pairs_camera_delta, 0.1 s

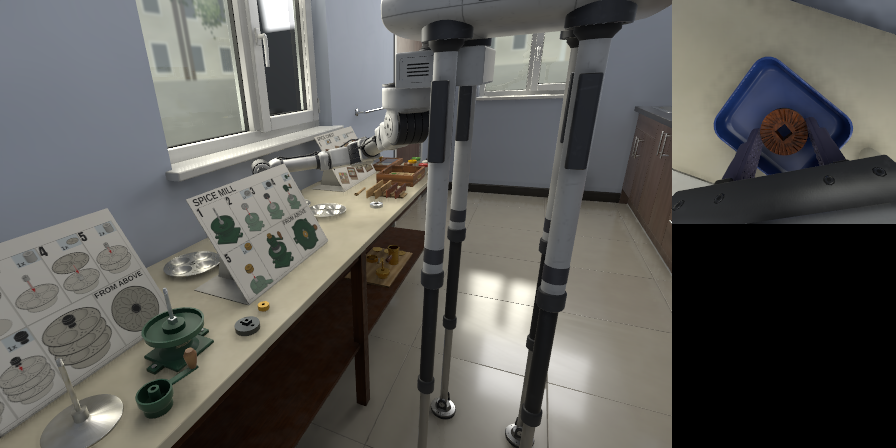R -306 16 1383, -19 92 33, -7 -35 93, 55. Base. Camera 515, -6 -93 -36

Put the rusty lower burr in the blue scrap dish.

position x=+0 y=+0 z=+0 rotation rx=+0.1 ry=+0.0 rz=-0.1 grip=+11 | base forward=+0 left=+0 turn_left=+0.0
